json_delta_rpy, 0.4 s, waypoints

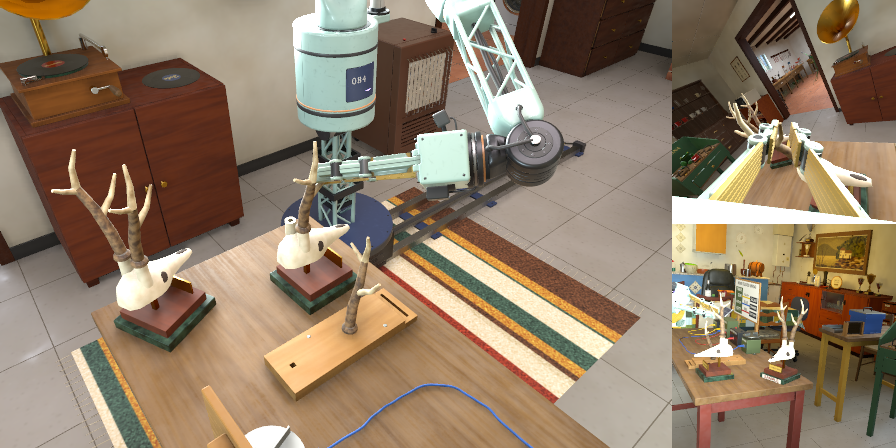R 768 -632 294, -73 -65 -20, -43 67 -60, 23. Camera 1366 -1094 746, -63 50 -60, 63 78 -1

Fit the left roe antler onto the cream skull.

{"arm": {"position": {"x": 91.9, "y": 60.0, "z": 2.0}, "rotation": {"roll": 17.9, "pitch": -20.3, "yaw": -3.8}, "grip": 0.20}}
